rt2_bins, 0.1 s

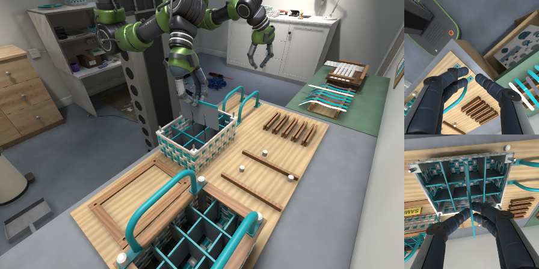R 424 -243 988, 28 10 -96, -1 99 10, 0, tips 0 -8 144, 12 7 146, -12 7 146. L 403 196 960, 0 0 -100, 75 66 0, 12, tips 0 15 145, 12 -14 147, -12 -14 146. Base. Camera 758 -616 1273, -50 59 -64, 77 63 -3

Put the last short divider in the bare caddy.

0 127 128 128 128 128 128 255 128 128 128 128 128 128 128 128 128 128 128 128 128 128 128 231 128 128 128 128 128 128 128 128 128 128 128 128
